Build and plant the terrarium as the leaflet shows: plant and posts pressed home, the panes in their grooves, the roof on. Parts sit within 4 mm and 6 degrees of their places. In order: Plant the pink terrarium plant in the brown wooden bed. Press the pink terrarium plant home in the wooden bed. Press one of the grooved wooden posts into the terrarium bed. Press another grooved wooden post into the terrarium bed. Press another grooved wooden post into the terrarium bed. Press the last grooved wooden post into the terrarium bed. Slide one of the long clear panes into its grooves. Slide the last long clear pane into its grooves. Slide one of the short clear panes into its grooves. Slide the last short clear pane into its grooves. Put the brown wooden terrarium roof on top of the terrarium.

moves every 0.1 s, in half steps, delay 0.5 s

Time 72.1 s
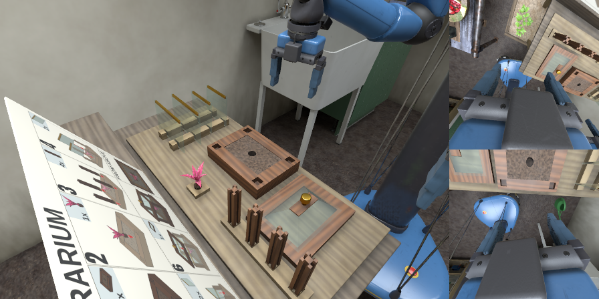C541 R541580398500600500421500561094e615546417 L569562290500600500421500561094e639521323

hold
B501497499
B502489495
B504477489
B507466484
B509457481
R489506506 B509450478
B510445475
L500498502 B511443473
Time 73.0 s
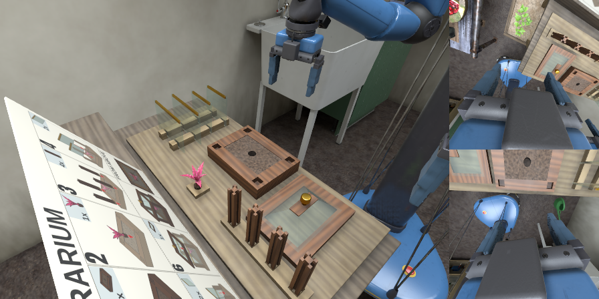C541 R540579401499600500421499562094e613546418 L566561292500600500421499562094e636521324

B511443474
B510446475
B509451477
B508457480
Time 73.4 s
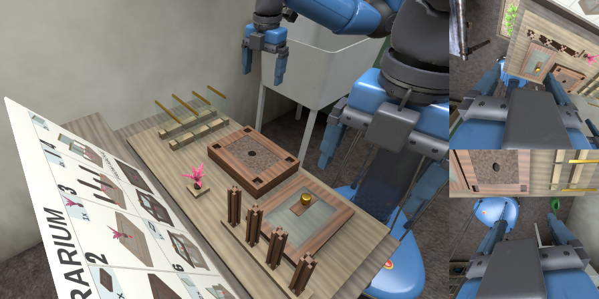C541 R521580418500600500425500567094e598546430 L540562308500600500425500567094e616521334

B506465484
B505476489
B503488494
hold
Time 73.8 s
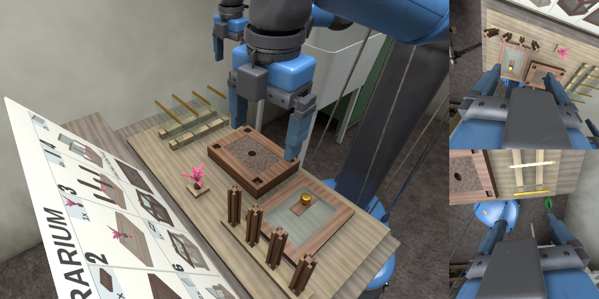C541 R501580441500600500431500572094e579546447 L511562330500600500431500572094e589521350

hold
hold
hold
hold
